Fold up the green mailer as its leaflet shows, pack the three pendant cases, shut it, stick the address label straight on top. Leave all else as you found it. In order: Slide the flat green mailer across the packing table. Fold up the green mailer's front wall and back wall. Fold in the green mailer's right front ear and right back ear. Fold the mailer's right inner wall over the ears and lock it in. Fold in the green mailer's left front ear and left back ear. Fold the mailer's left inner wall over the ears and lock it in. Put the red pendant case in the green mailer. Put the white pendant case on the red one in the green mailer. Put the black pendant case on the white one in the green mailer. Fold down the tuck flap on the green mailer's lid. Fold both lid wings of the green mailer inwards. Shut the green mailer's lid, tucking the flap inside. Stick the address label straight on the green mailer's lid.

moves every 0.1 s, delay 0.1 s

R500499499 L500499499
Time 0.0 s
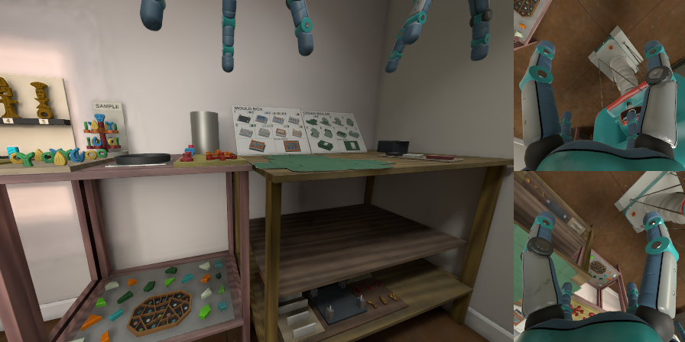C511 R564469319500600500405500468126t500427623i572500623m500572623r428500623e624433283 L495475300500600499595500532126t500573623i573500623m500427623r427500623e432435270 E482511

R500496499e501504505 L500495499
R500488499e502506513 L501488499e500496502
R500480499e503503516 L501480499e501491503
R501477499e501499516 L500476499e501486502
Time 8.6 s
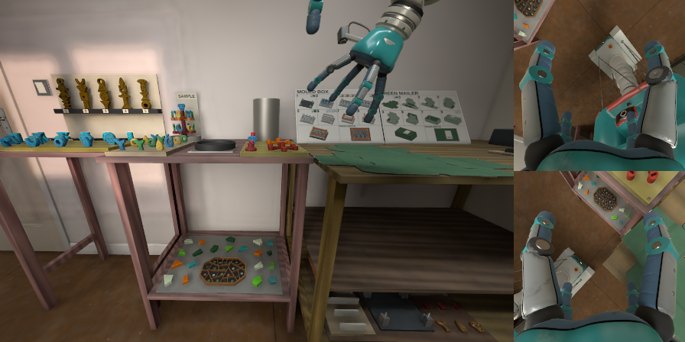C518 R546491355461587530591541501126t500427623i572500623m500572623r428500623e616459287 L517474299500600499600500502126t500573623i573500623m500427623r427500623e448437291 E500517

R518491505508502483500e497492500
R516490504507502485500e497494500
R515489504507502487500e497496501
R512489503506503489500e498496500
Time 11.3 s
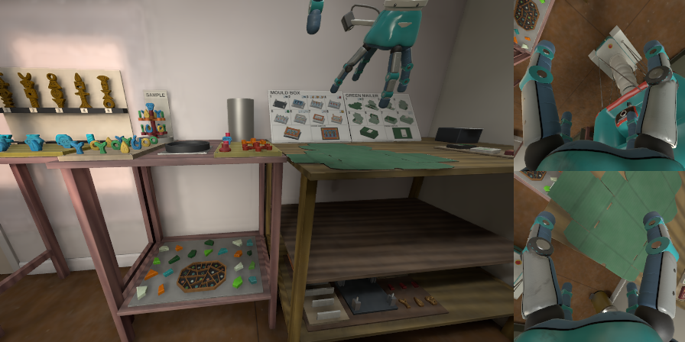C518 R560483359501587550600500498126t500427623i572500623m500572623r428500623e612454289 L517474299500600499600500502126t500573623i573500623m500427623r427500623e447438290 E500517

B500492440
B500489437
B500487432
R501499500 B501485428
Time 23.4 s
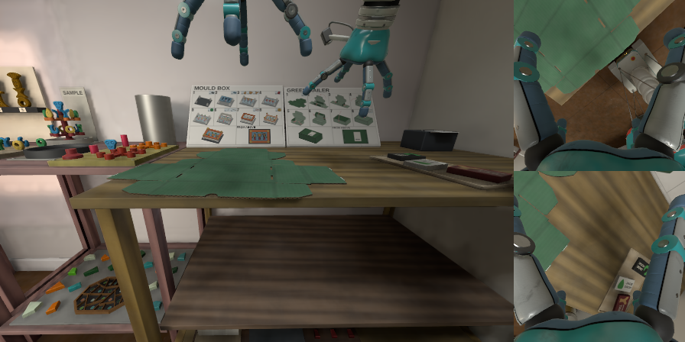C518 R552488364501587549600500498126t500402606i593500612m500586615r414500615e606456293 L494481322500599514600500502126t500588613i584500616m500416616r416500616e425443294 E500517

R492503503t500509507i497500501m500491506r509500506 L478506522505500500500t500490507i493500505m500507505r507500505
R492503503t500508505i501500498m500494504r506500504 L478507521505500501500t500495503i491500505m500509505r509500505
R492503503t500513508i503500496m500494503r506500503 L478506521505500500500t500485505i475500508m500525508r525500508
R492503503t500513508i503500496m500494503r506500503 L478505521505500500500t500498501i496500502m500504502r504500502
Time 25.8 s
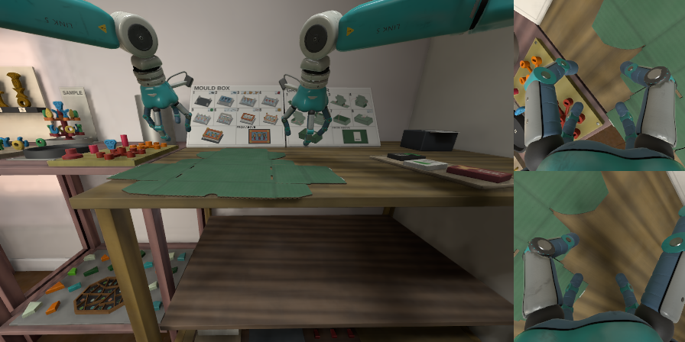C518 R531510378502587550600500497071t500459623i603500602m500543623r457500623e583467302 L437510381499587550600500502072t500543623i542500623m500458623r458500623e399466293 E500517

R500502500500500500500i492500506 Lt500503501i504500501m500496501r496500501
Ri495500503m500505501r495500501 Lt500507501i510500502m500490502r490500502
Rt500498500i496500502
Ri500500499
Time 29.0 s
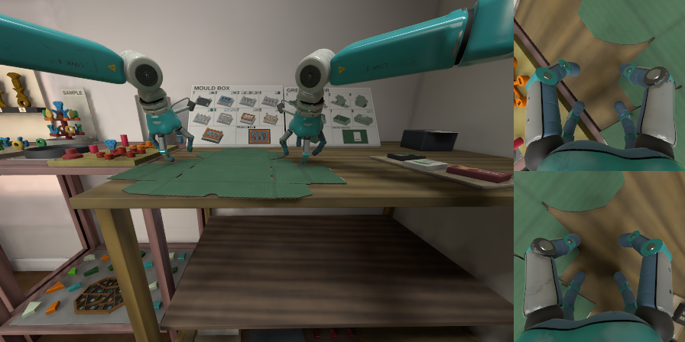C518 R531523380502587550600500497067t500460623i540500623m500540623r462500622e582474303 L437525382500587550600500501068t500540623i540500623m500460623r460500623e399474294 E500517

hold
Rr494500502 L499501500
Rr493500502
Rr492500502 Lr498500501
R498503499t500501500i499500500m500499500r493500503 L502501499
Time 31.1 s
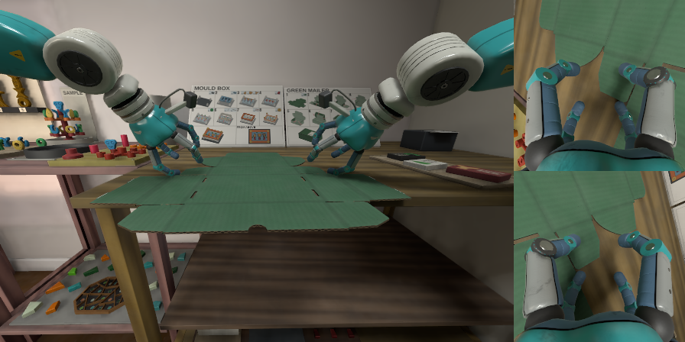C518 R538521354462567564586500551066t500460623i540500623m500540623r462500623e621472285 L457523352530577557588500452068t500540623i540500623m500460623r459500623e381472283 E500517

R506483501491501506500e502483496 L492475485500502492500t500490498i485500497m500515497r522500496e483490482
R505488500487503508500t500503500i497500500m500497500r506500500 L491482475499504487500t500481495i473500492m500527492r537500491e476492475
R504493500485503509500r511500500 L493493470498504485500t500500501i501500501m500499501r500500501e473498471
R503496501485503510500t500502500i498500500m500498500r512500500 L495501467497504484500t500503502i506500502m500494502r496500502
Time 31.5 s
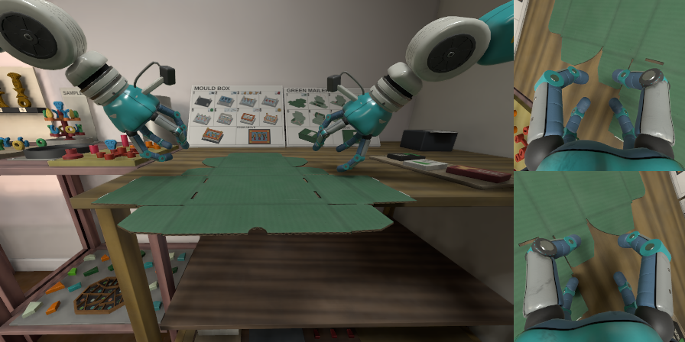C518 R541515354458572556586512549065t500461623i539500623m500539623r444500623e622466284 L455516346540573555586491450044t500530621i527500620m500473620r471500620e375468275 E500517

R503498500485503510500r512500500 L495503466498505483500t500507503i511500504m500489504r489500504
R503500499485503510500t500502500i497500500m500497500r512500500 L495502466498505483500t500500501i503500501m500497501r499500501
R502500499485503510500t500509498i488500497m500489498r510500499 L495503466498505483500
R502500500486503509500t500502500i498500500m500498500r502500500 L496504466498505483500t500497499i496500499m500504499r504500499
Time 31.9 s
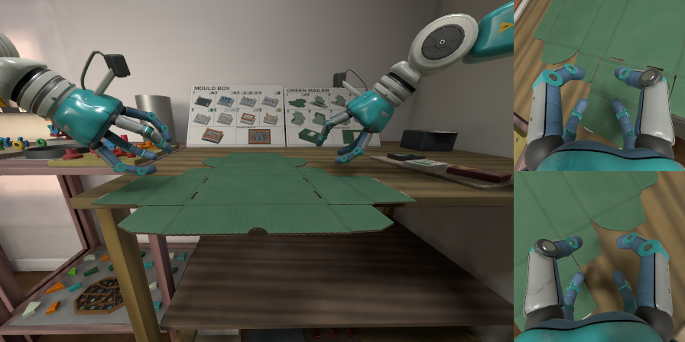C518 R542515354449576541585535540060t500463623i537500623m500537623r459500623e622467284 L453516331560562550577468445054t500534623i533500623m500467623r466500623e364470262 E500517

R502500500486503509500r503500500 L496503467498504484500t500487496i481500494m500519494r519500494
R502501499486503509500t500499501i501500501m500501501r501500501 L496503469498504485500t500497500i497500500m500503500r503500500
R502501499488503508500t500505499i492500499m500493499r507500499 L497503473498504486500t500491498i489500497m500511497r512500496
R502500500489502507500t500502500i499500500m500499500r501500500 L497503475498503487500t500503502i505500503m500495503r496500503
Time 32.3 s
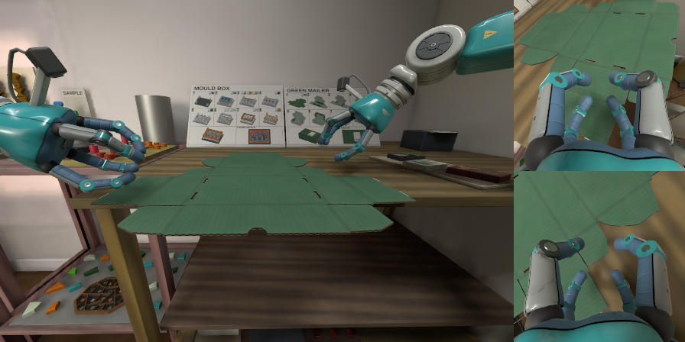C518 R543516354439576525579556524053t500467623i533500623m500533623r465500623e622471285 L452518316578545543562448442037t500526622i524500621m500476621r476500621e358471249 E500517

R501500500489502507500t500505499i494500499m500494499r507500499 L497503474499503488500t500502501i502500502m500498502r498500502e491531471
R502501500489502508500t500498501i503500501m500502501r501500501 L497504473499504488500t500494498i491500497m500509497r509500497e493532470
R502501500488503508500t500501500i500500501m500500501r503500500 L497506473499504487500t500498501i500500501m500500501r499500501e496534470
R502502499487503508500 L498516472501505487500t500492498i489500496m500511496r511500496e499544467
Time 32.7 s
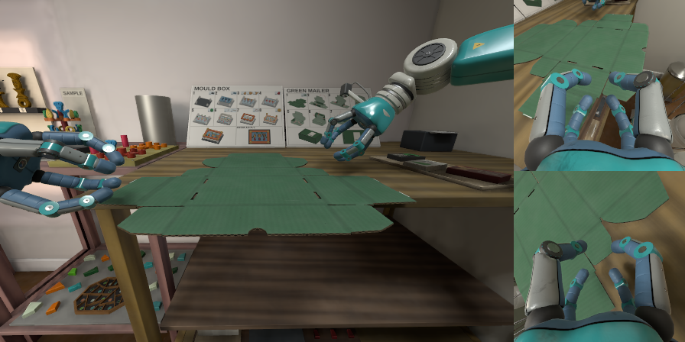C518 R544516354433572516574566513045t500470623i529500623m500529623r469500623e620475286 L451519306586532539550438440035t500525622i523500622m500477622r478500622e355484237 E500517

R502501500486503509500t500501500r501500500 L499526471503505488500t500503501i505500502m500495502r494500502
R503502500486503509500 L500527478504504491500t500503501
R502502500486503509500t500502500i498500499m500497499r503500500 L502522486503502495500
R503502500485503510500t500507498i489500496m500489496r509500497 L502513493502501498500
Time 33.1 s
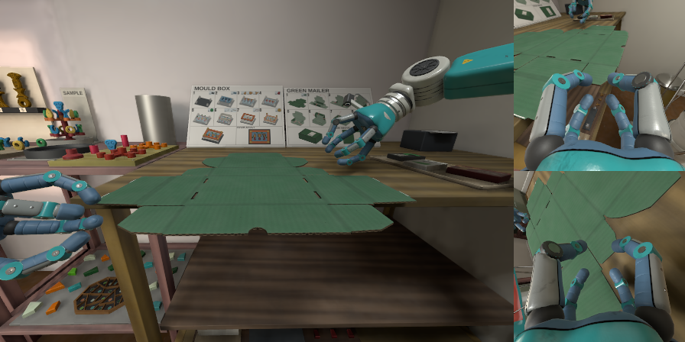C518 R544517354423564503564577493046t500470623i530500624m500530624r470500623e618480288 L451529295593514534534433434033t500524623i522500622m500478622r477500622e356503223 E500517

R502503499485503510500t500502500i498500500m500498500r502500500
R502502500486503509500t500507498i490500497m500490497r509500497
R502502500485503509500t500500501i502500502m500502502r499500502
R503502500485503510500t500503499i495500499m500496499r504500499
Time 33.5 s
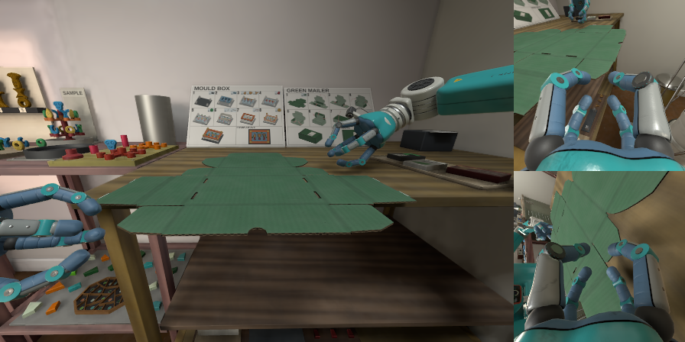C518 R545519354415552493552581472032t500477622i522500622m500522621r477500621e615485289 L451531293593513534533433433036t500525623i524500623m500476623r475500623e358508221 E500517

R502502499486503509500t500497502i504500502m500504502r497500502
R502501499489502507500t500498501i503500501m500503501
R501500499492502505500
hold
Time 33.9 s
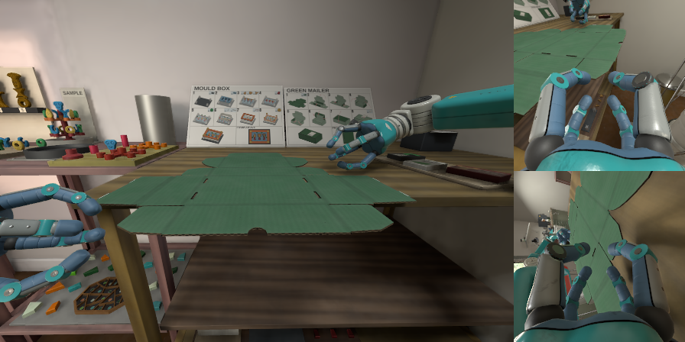C518 R546520354409540488541579455037t500475623i524500623m500525623r475500623e612490291 L451531293593513534533433434036t500525623i524500623m500476623r475500623e358508221 E500517

R500500499499500501500
hold
hold
hold
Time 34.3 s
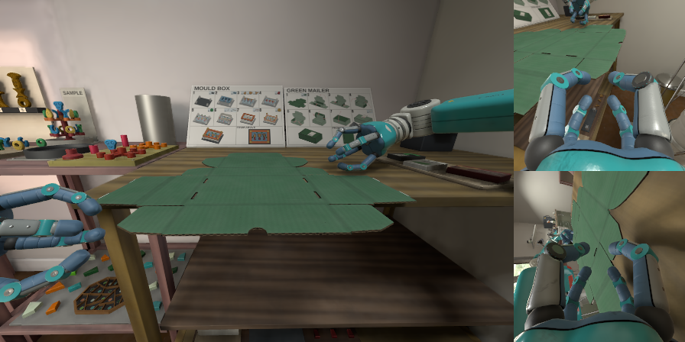C518 R546520354408538487539579453038t500474623i525500623m500525623r475500623e612492291 L451531293593513534533433434036t500525623i524500623m500476623r475500623e358508221 E500517

hold
L499499500
hold
L500500500
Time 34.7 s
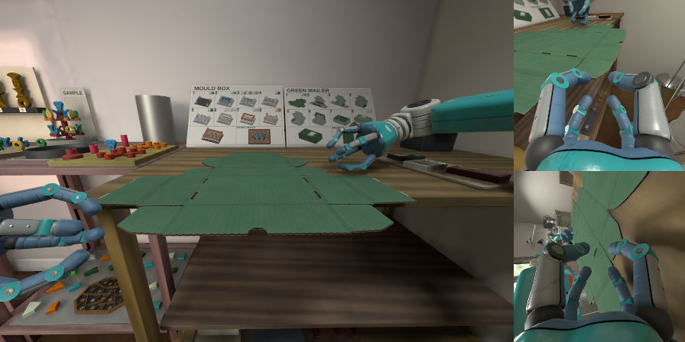C518 R546520354408538487539579453038t500474623i525500623m500525623r475500623e612491291 L451531294593513534533433434036t500525623i524500623m500476623r475500623e358508221 E500517

hold
hold
L500498499
R501498498 L508499501
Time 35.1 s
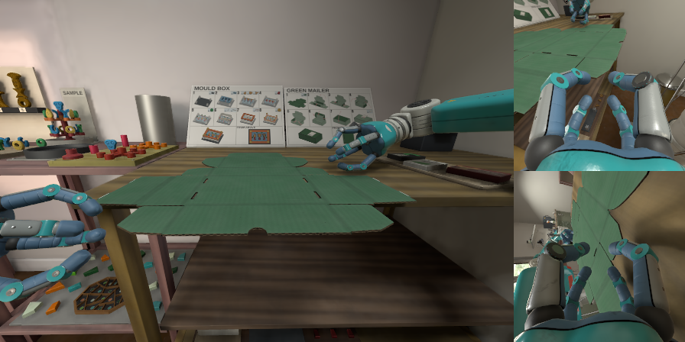C518 R546520354408538487539579453038t500474623i525500623m500525623r475500623e612491291 L451532294593513534533433434036t500525623i524500623m500476623r475500623e358508221 E500517

R503498497 L521501506500500499500
R504499497 L529501508500500498500
R502499498 L530501507500500498500
L522499503
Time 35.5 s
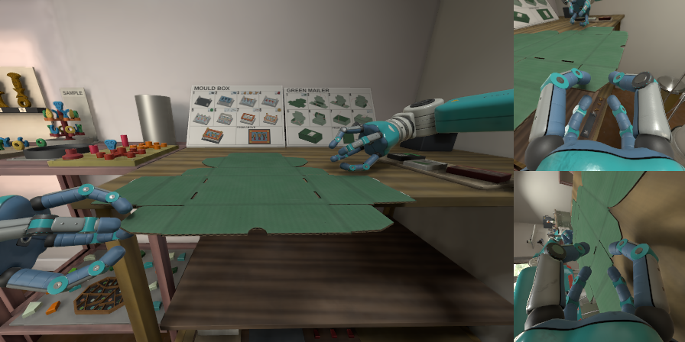C518 R547520353408538487539579453038t500474623i525500623m500525623r475500623e613491290 L460533296594511534532432434036t500525623i524500623m500476623r475500623e360512227 E500517

L510498500500500499500
L502499499
hold
Lt500495500i496500500m500504500r504500500
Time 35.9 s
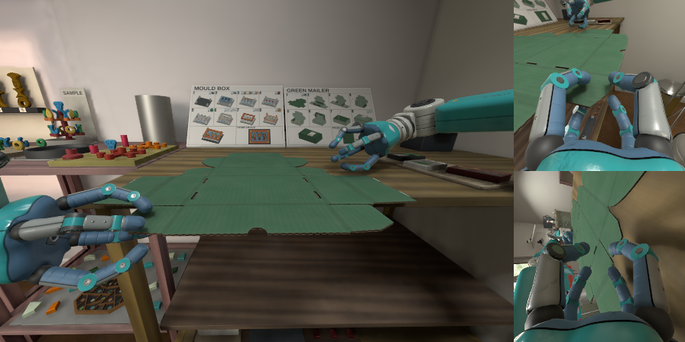C518 R547520353408538487539579453038t500474623i525500623m500525623r475500623e613491290 L465533297594510534531432434036t500525623i524500623m500476623r475500623e362515232 E500517

hold
Lt500495500i495500500m500505500r504500500
Lt500495500i495500500m500505500r505500500
Lt500495500i495500500m500505500
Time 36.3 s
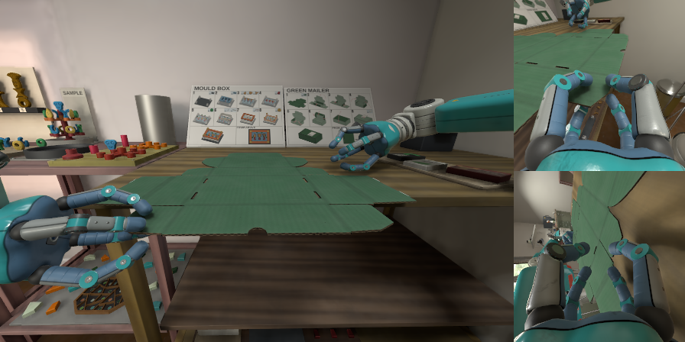C518 R547520353408538487539579453038t500474623i525500623m500525623r475500623e613491290 L465533297594510534531432434028t500520623i521500623m500479623r479500623e362515232 E500517

Lt500495500i495500500m500505500r505500500
Lt500495500i495500500m500505500r505500500
Lt500495500i495500500m500505500r505500500
Lt500495500i495500500m500505500r505500500
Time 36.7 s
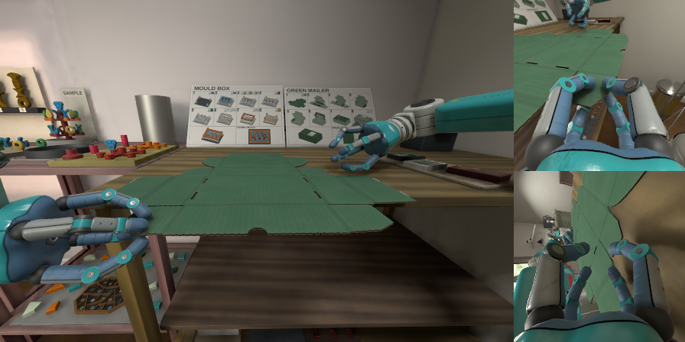C518 R547520353408538487539579453038t500474623i525500623m500525623r475500623e613491290 L465533297594510534531432434015t500514623i514500623m500486623r484500623e362515232 E500517

Lt500500499i495500500m500505500r505500500
Lt500501500i495500500m500505500r505500500
Li494500500m500506500r505500500
Li499500500m500501500r506500500
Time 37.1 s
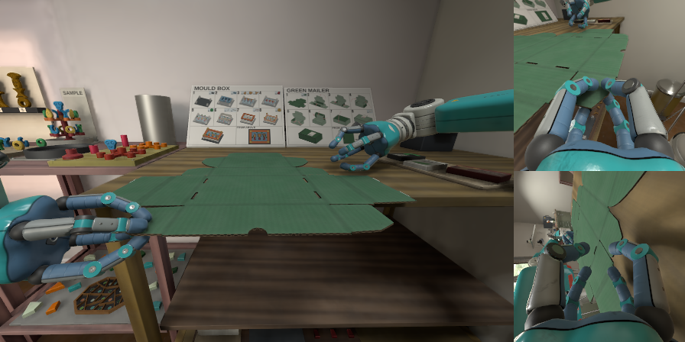C518 R547520353408538487539579453038t500474623i525500623m500525623r475500623e613491290 L465533297594510534531432434010t500513623i510500624m500490624r490500624e362515232 E500517

Li500500499m500500499r504500500
Lt500487493i479500487m500521487r519500488
Lt500475483i464500470m500536470r533500470
Lt500470474i458500454m500541455r539500454
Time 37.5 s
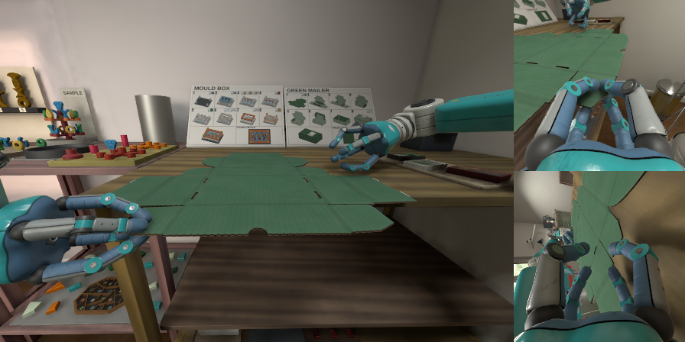C518 R547520353408538487539579453038t500474623i525500623m500525623r475500623e613491290 L465533297594510534531432434004t500510622i509500624m500493623r493500623e362515232 E500517

Lt500472476i458500454m500540456r538500456
L500499497t500474477m500539457
L500499494t500474478i459500455r537500458
L500502492502501501500
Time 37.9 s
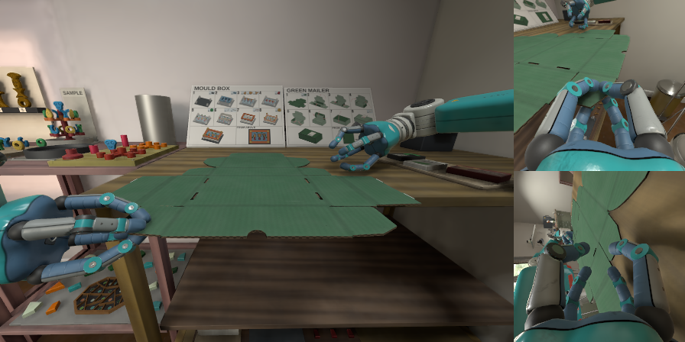C518 R547520353408538487539579453038t500474623i525500623m500525623r475500623e613491290 L465532297594510534531432433000t500507621i508500623m500494622r494500622e362515231 E500517

L500505493506501501500
L499509495509500500500
L499512498512500500500
L500512500513500501500
